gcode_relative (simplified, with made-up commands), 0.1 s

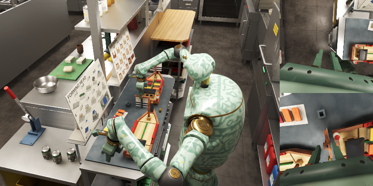R 473 -339 1010, -1 4 -100, 1 -100 -4, 37. L 424 398 1177, 25 -5 -97, -18 -98 0, 24. Base. Camera 69 1137 2081, 22 -79 -57, -97 -26 -2

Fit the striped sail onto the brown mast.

T1 G91 G1 X0.0 Y0.2 Z-4.3
